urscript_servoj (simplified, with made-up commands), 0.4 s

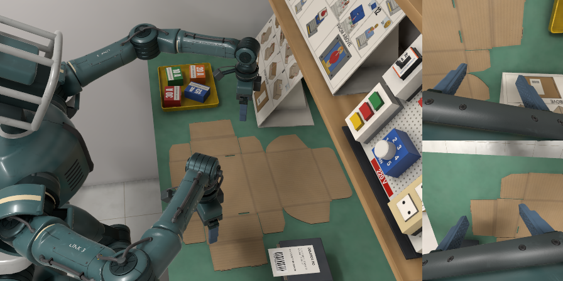R joints 114 43 -108 108 106 -83 46, 432 -173 950, 1 1 -100, -27 96 1, 92. L joints 102 25 -102 50 102 -91 8, 616 234 951, 0 0 -100, 28 96 0, 90. Torso joints 316. Base. Camera 344 -842 1946, 11 69 -72, 99 -15 0
right: servoj([1.9941, 0.7573, -1.8821, 1.8901, 1.8522, -1.4551, 0.8016])
right: rq_move(42)
left: servoj([1.7743, 0.4355, -1.7735, 0.8800, 1.7883, -1.5939, 0.1432])
left: rq_move(46)
set_torso([0.316])
set_base([0.000, 0.000, 0.0000])

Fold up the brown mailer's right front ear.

right: servoj([1.9521, 0.7557, -1.9099, 1.9164, 1.8018, -1.4023, 0.9230])
right: rq_move(176)
left: servoj([1.7288, 0.4583, -1.7773, 0.9168, 1.7676, -1.5444, 0.2518])
left: rq_move(180)
